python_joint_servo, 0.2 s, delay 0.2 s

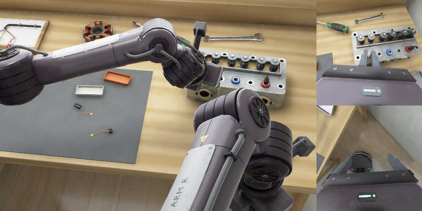R joints 134 26 -137 79 -75 43 132, 566 -242 165, 0 0 -100, 0 -100 0, 110. L joints 83 1 -64 35 -61 -58 125, 779 102 84, 60 30 -74, 46 -89 1, 11. Torso joints 638. Camera 286 -410 875, 34 51 -79, 80 -60 -4
right.servo_j([2.346, 0.448, -2.384, 1.377, -1.316, 0.744, 2.309])
right.gripper.move(0.110)
left.servo_j([1.452, 0.022, -1.110, 0.610, -1.073, -1.010, 2.175])
left.gripper.move(0.011)
torso.move(0.638)

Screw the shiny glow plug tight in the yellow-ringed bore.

right.servo_j([2.348, 0.450, -2.382, 1.382, -1.316, 0.742, 2.311])
left.servo_j([1.411, 0.255, -1.169, 0.928, -1.035, -0.753, 1.930])
left.gripper.move(0.000)
